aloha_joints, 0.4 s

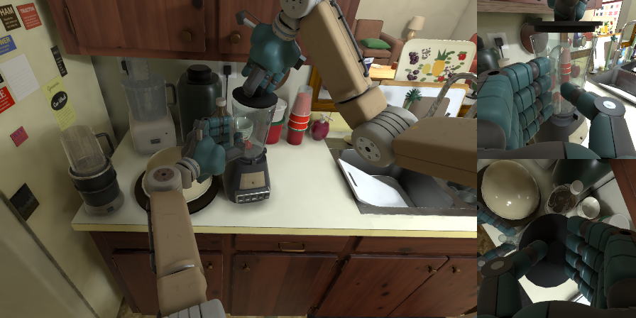R joints 54 27 88 22 -110 75, 706 -310 424, 50 -6 -86, 37 -89 28, 29, tips 0 -28 179, 43 27 184, 14 27 184, -14 27 184, -43 27 184. L joints 45 -10 47 86 -51 0, 687 -215 292, 35 -94 -3, -94 -35 0, 11, tips 0 19 179, 43 -18 183, 14 -18 183, -14 -18 183, -43 -18 183. Torso joints 742. Camera 200 164 699, 59 -51 -62, -62 -79 5
[0.778, -0.181, 0.820, 1.497, -0.883, -0.006, 0.07, 0.000, 0.019, 0.179, 0.043, -0.018, 0.183, 0.014, -0.018, 0.183, -0.014, -0.018, 0.183, -0.043, -0.018, 0.183, 0.936, 0.478, 1.542, 0.384, -1.928, 1.315, 0.18, 0.000, -0.028, 0.179, 0.043, 0.027, 0.184, 0.014, 0.027, 0.184, -0.014, 0.027, 0.184, -0.043, 0.027, 0.184, 0.742]

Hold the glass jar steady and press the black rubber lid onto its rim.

[0.779, -0.180, 0.819, 1.498, -0.884, -0.004, 0.00, 0.000, 0.014, 0.177, 0.043, -0.015, 0.182, 0.014, -0.015, 0.182, -0.014, -0.015, 0.182, -0.043, -0.015, 0.182, 0.916, 0.471, 1.540, 0.377, -1.906, 1.310, 0.09, 0.000, -0.022, 0.178, 0.043, 0.024, 0.183, 0.014, 0.024, 0.183, -0.014, 0.023, 0.183, -0.043, 0.024, 0.183, 0.742]
